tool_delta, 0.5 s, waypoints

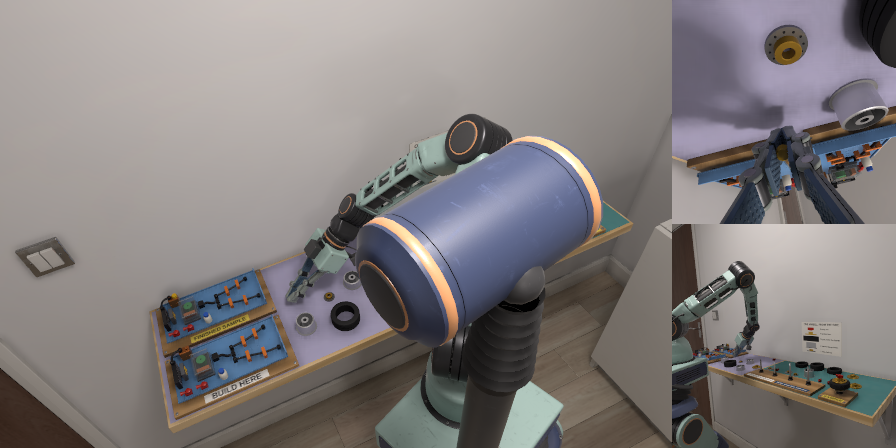R -216 969 750, -64 71 -28, 39 0 -92, 6. Base. Camera 1005, -8 70 71, 99 11 0

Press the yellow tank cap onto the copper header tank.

R505500505500500500494 B500500500
